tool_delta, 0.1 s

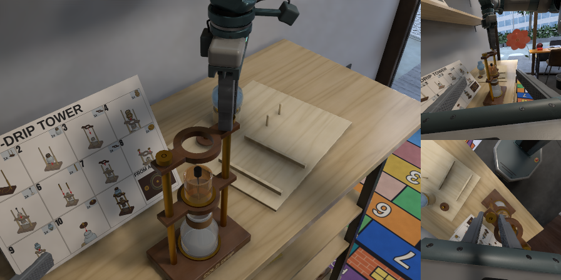R 33 470 594, 0 100 0, -18 0 -98, 38. L -156 499 278, 46 10 88, 89 0 -46, 128. Camera 1611, 0 67 75, 100 -1 0

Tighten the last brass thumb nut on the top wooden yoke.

R500500500500500499500 L500500500
